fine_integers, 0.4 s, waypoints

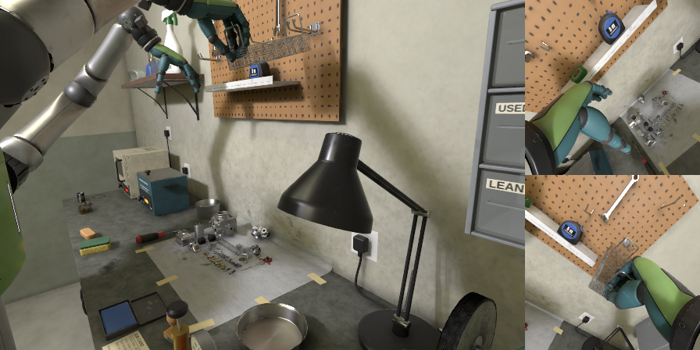R 631 -89 603, 46 11 -88, 85 26 47, 0, tips 15 38 124, 21 52 125, 4 51 125, -13 52 121, -27 58 109. L 539 225 544, 0 0 -100, -100 0 0, 96, tips 15 12 123, 21 -106 124, 4 -106 125, -13 -107 122, -28 -104 102. Camera 418 -795 496, 35 91 -23, 93 -36 -4
63119,-8922,60290,16640,22271,5272,0,1539,3820,12443,2076,5167,12515,383,5145,12529,-1281,5229,12113,-2747,5807,10927,53862,22540,54419,22206,-22188,10,9600,1505,1200,12308,2110,-10564,12424,399,-10617,12530,-1254,-10691,12154,-2813,-10436,10222

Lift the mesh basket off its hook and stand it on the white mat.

57564,-10373,58384,16682,22323,5231,21,1612,4606,12205,2013,4773,12387,404,4982,12435,-1268,5122,12108,-2747,5779,10939,53844,22535,54427,22209,-22190,9,9600,1505,1200,12308,2110,-10564,12424,399,-10618,12530,-1253,-10691,12154,-2813,-10437,10222
